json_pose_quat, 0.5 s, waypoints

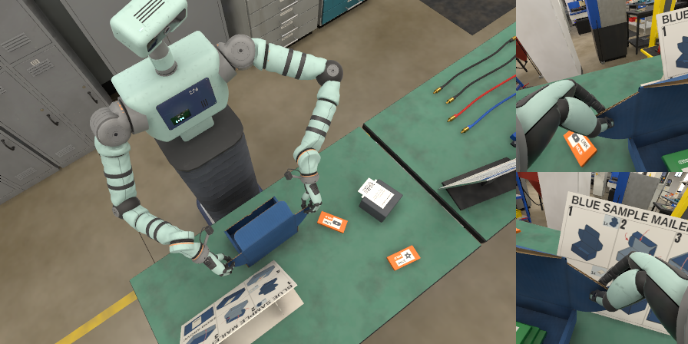R 505 -161 185, 6 54 -84, 99 -16 -3, 0, tips 13 31 103, 15 40 102, 5 39 58. L 500 152 186, 8 -54 -84, -98 -19 3, 0, tips 13 -33 103, 15 -42 102, 5 -39 57. Base. Camera 796 -105 1320, -41 16 -90, 55 83 -11
{"right": {"position": [0.505, -0.161, 0.185], "rotation": [0.196, -0.733, -0.617, -0.208], "gripper": 0.000, "thumb": [0.013, 0.031, 0.103], "index": [0.015, 0.040, 0.102], "middle": [0.005, 0.039, 0.058]}, "left": {"position": [0.500, 0.152, 0.186], "rotation": [0.192, 0.743, -0.606, 0.209], "gripper": 0.000, "thumb": [0.013, -0.033, 0.103], "index": [0.015, -0.042, 0.102], "middle": [0.005, -0.039, 0.057]}, "base": [0.000, 0.000, 0.000]}

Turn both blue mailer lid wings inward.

{"right": {"position": [0.483, -0.153, 0.185], "rotation": [0.184, -0.814, -0.499, -0.235], "thumb": [0.016, 0.056, 0.091], "index": [0.019, 0.022, 0.091], "middle": [0.005, 0.040, 0.054]}, "left": {"position": [0.477, 0.143, 0.185], "rotation": [0.182, 0.820, -0.486, 0.241], "thumb": [0.017, -0.057, 0.090], "index": [0.019, -0.025, 0.091], "middle": [0.005, -0.039, 0.055]}}
